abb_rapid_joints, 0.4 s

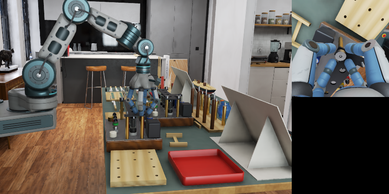R joints 80 -64 23 101 0 56 -156, 467 -271 180, 0 0 -100, -77 64 0, 35, tips 0 -27 158, 27 0 158, 0 27 158, -26 0 157. Torso joints 592. Base. Camera -113 -1197 470, 53 82 -21, 84 -54 2
MoveAbsJ [79.9,-63.9,22.8,101.0,-0.1,56.0,-155.9], vmax, fine, tool0;
g_MoveTo 34.8;
Set_thumb [0.0,-26.7,157.6];
Set_index [27.0,0.0,157.7];
Set_middle [0.0,27.1,157.9];
Set_ring [-26.3,0.0,157.3];
Set_torso [591.6];
Set_base [0.0,0.0,0.0];

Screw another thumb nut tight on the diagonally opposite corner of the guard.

MoveAbsJ [80.0,-63.9,22.8,101.0,-0.2,56.1,-158.4], vmax, fine, tool0;
g_MoveTo 27.3;
Set_thumb [0.0,-21.7,157.6];
Set_index [21.0,0.0,157.7];
Set_middle [0.0,21.1,157.9];
Set_ring [-22.3,0.0,158.3];
